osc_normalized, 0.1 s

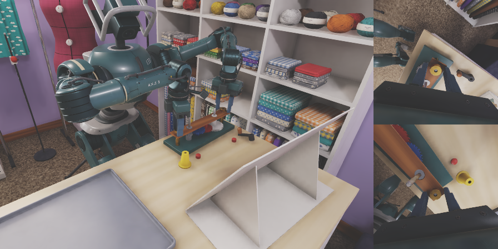R 395 -66 85, 0 0 -100, 84 -55 0, 40. L 427 188 86, -1 -2 -100, 99 17 -1, 40. Base. Camera 843 -606 520, -52 69 -51, 78 62 4

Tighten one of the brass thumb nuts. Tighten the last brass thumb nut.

[0.000, 0.000, 0.000, 0.000, 0.000, 0.000, 0.27, -0.002, 0.000, -0.001, 0.000, 0.002, 0.007, 0.27, 0.000, 0.000, 0.000]
